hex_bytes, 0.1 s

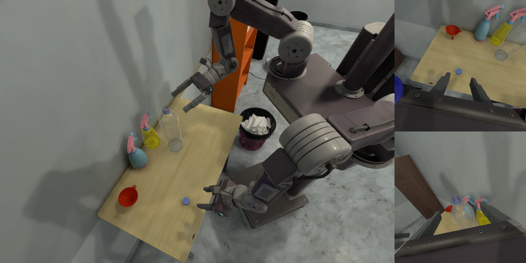R -104 628 591, -80 32 -50, -48 13 87, 110. L -11 779 225, -59 78 22, 38 2 93, 57. Camera 943, -4 82 57, 100 5 0

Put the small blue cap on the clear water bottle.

7457E381B7C37C87AC0007E080F91383C7CF77F7C5
